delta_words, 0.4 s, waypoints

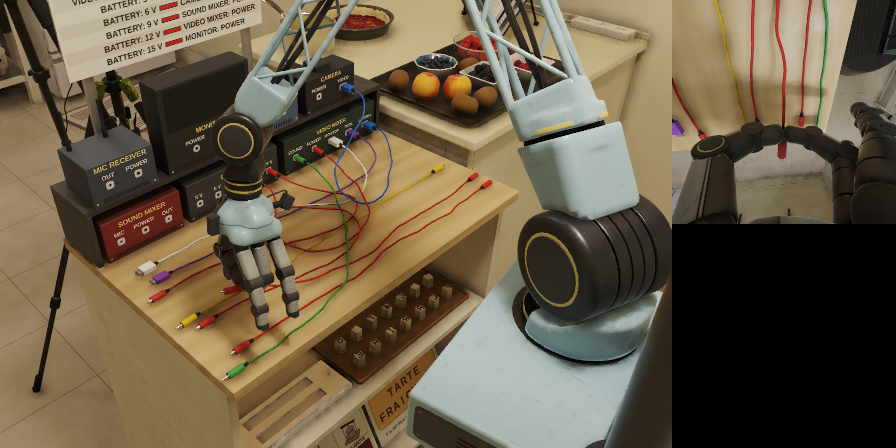R -160 748 851, -6 98 -16, 65 -9 -75, 0, tips 0 -13 157, 30 95 176, 0 9 160, -30 95 176. Camera 832, 0 59 81, 100 0 0

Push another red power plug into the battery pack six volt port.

R right 6 up 64 away 16 tipaway 2 cw 16t500506496i500500500m500489494r500500500
